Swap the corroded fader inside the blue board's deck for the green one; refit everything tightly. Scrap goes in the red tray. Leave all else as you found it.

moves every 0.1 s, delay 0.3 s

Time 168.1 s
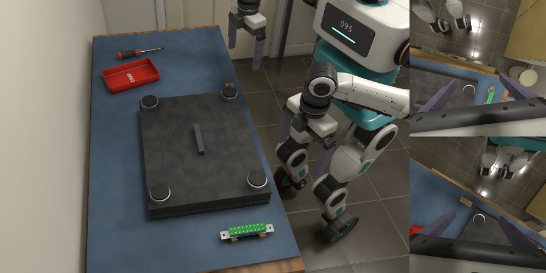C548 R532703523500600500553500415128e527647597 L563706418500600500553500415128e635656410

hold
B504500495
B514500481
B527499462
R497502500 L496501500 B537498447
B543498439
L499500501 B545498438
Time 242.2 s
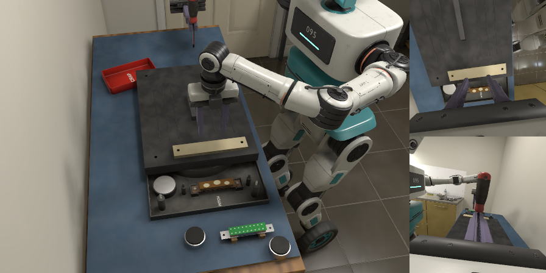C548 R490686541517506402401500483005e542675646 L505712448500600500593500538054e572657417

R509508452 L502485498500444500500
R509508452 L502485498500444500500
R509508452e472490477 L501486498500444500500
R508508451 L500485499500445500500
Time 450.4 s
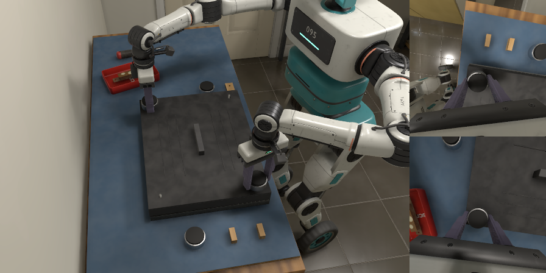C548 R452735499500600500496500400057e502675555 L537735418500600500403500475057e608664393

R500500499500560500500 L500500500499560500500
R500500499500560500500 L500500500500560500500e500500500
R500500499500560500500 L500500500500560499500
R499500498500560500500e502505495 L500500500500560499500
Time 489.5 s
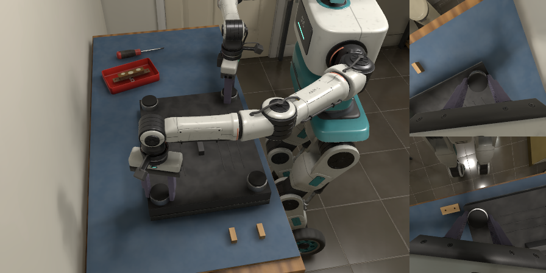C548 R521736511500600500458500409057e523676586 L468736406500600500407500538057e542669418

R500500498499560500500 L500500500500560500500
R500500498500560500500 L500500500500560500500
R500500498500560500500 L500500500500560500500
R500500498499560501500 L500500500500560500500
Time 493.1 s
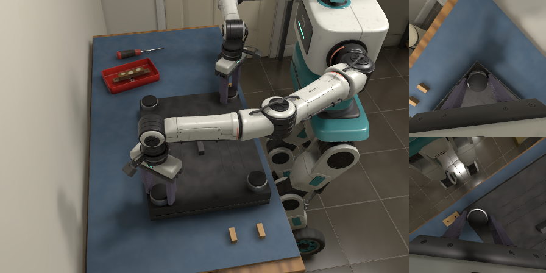C548 R521736511500600500465500406063e523676586 L468736406500600500405500530063e542669418

R500500500500468500500 L500500500500468500500
R500500499500483500500 L500500500500483500500
hold
hold
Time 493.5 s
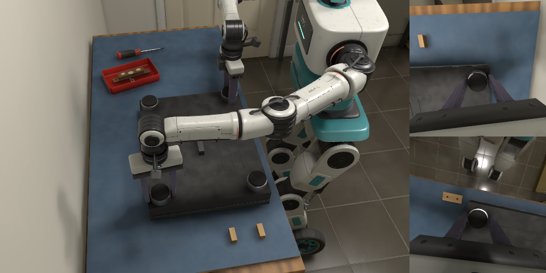C548 R521736511500600500533500405057e523676586 L468736406500600500407500463057e542669418

hold
hold
R500500499500522500500 L500500500500522500500
R500500499500544500500 L500500500500544500500
R500500499500553500500 L500500500500552500500
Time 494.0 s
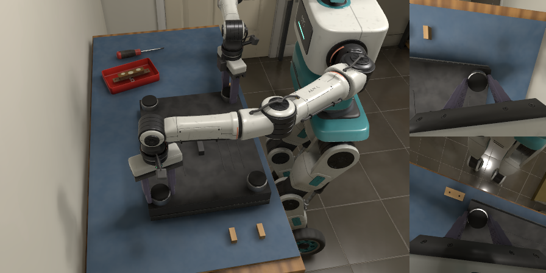C548 R521736511500600500537500407057e523676586 L468736406500600500409500458057e542669418

R500500499500553500500 L500500500500552500500
R500500499500553500500 L500500500500552500500
R500500499500553500500 L500500500500552500500
R500499499500554500500 L500500500500552500500
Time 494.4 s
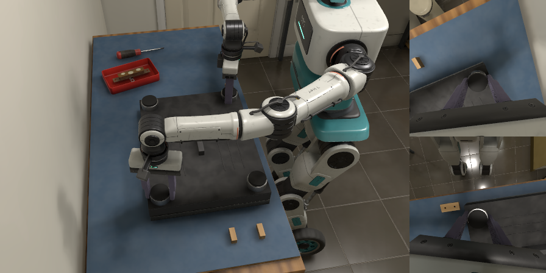C548 R521736511500600500469500405057e523676586 L468736406500600500404500527057e542669418

R500499499500554500500 L500500500500553500500
R500499499500553500500 L500500500500553500500
R500499499500553500500e500503498 L500500500500552500500
R500499499500554500500 L500500500500552500500e498497501
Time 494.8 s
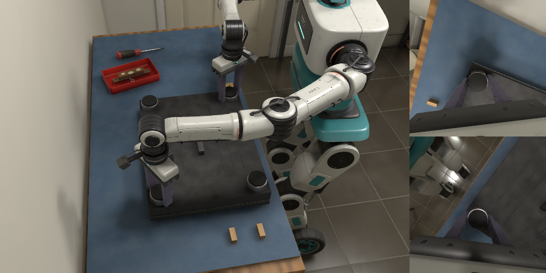C548 R521736511500600500410500455057e523676586 L468736406500600500451500587057e543670418

R500499499500554500500 L500500500500553500500
R500499499500553500500e500503498 L500500500500553500500
R500499499500553500500 L500500500500552500500
R500499499500553500500 L500500500500552500500
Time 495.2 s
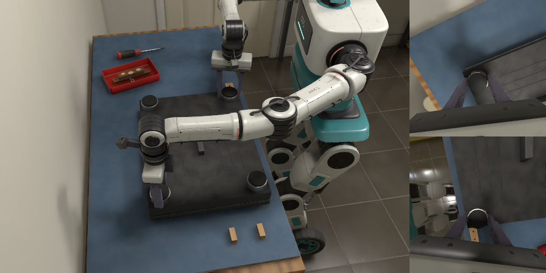C548 R521736511500600500405500532057e523677586 L468736406500600500527500596057e543669418

R500499499500551500500 L500500500500550500500
R499499499500539500500 L500500500500539500500
R500500500500492500500 L500500500500493500500
hold
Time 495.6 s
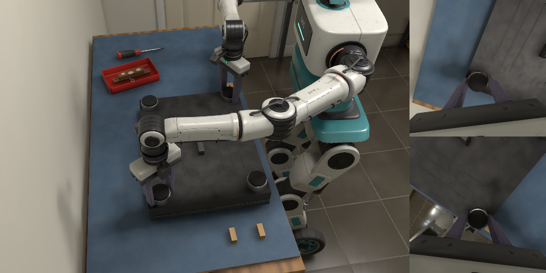C548 R521736511500600500454500589057e523678586 L468736406500600500585500552057e542670418

hold
hold
hold
R500500500500519500500
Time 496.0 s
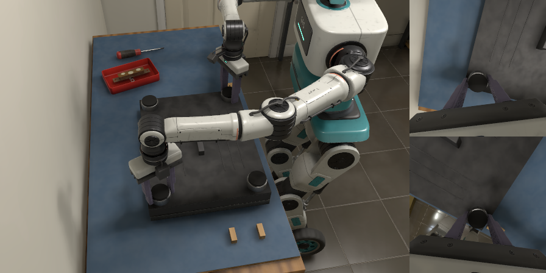C548 R521736511500600500448500586057e523678586 L468736406500600500584500555057e542670418

R500500500500538500500
R500500500500545500500
R500500500500546500500
R500500500500547500500
R500499500500546500500
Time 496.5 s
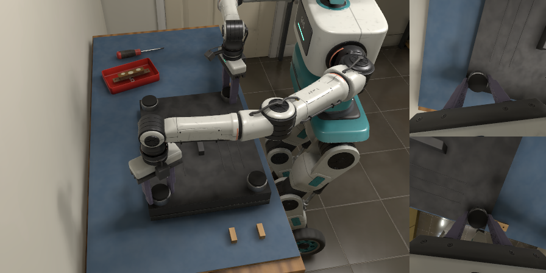C548 R521736511500600500482500598057e523678586 L468736406500600500583500555057e542670418

R500500500500484500500 L500500500500500500500
hold
hold
hold
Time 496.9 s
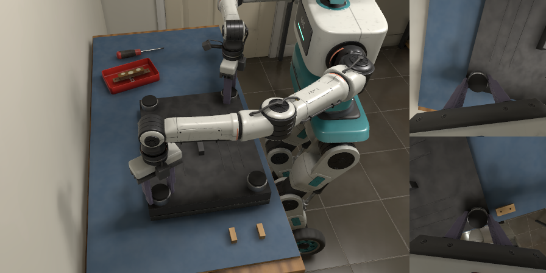C548 R521736511500600500537500593058e523678586 L468736406500600500583500555057e542670418

hold
R501500500500508500500 L500500500500511500500
R501500500500518500500 L500500500500520500500
R500500500500516500500 L500500500500519500500
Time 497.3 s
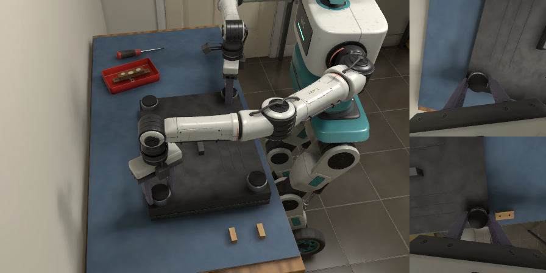C548 R521736511500600500510500599057e523678586 L468736406500600500583500555057e542670418

R500500500500508500500
hold
hold
R500500500500503500523 L500500501500503500522
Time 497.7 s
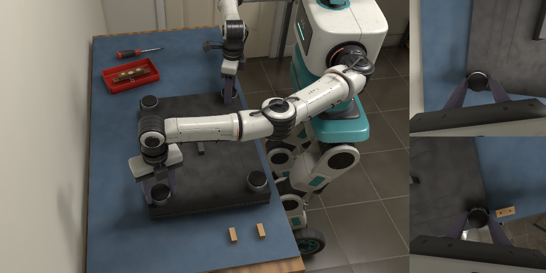C548 R521736511500600500524500597057e523678586 L468736406500600500592500540058e542670418

hold
hold
hold
hold
hold
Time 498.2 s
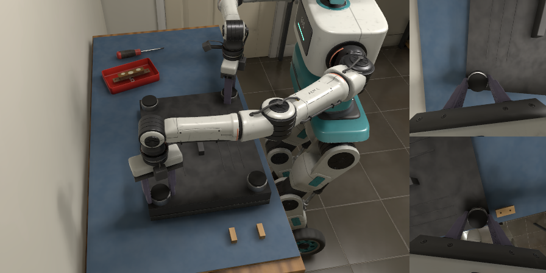C548 R521736511500600500525500597070e523678586 L468736406500600500592500539063e542670418

hold
hold
hold
hold
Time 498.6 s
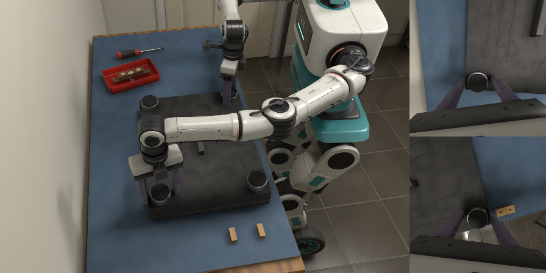C548 R521736511500600500527500596080e523678586 L468736406500600500593500537079e542670418

R500497500 L500497500
R500484500 L500484500
R503469500500500500520e500477498 L502469500500500500520e499494501
R514460501e501461499 L513459501e513481488
R525457501e503458499 L526458500e526477476
R531457501e506458499 L533457500
R532459501e507463498 L532460501
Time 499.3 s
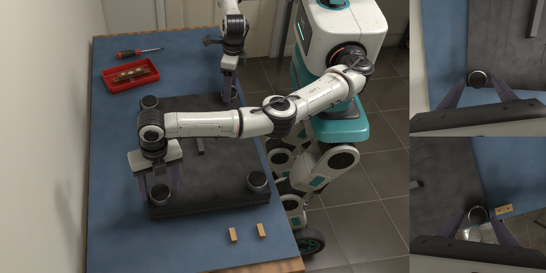C548 R522727511500600500527500596080e523669586 L469727406500600500593500537079e544666416

R526467502e507472497 L526467501
R518477501e506479498 L519476500
R509488500e504488499 L510488500
R503496500
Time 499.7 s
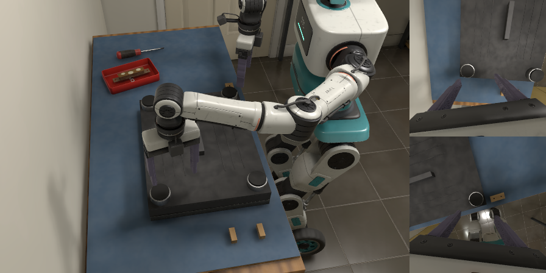C548 R535709512499600500527501596100e526653585 L482709406499600500593501537099e556659407

L500500500
hold
hold
hold
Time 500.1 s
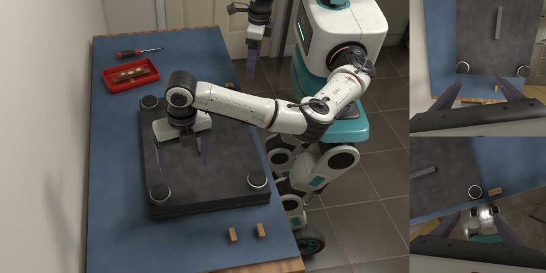C548 R539704512500600500527500596100e527650585 L486704406500600500593500537099e558658406

hold
hold
hold
hold
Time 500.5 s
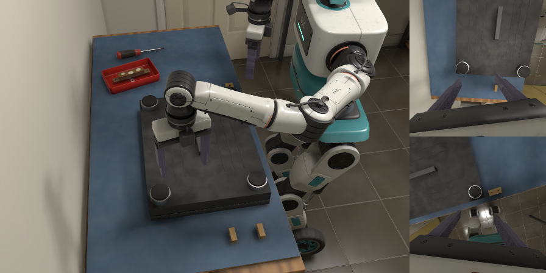C548 R539704512500600500527500596100e527650585 L486704406500600500593500537099e558658406

hold
hold
hold
hold
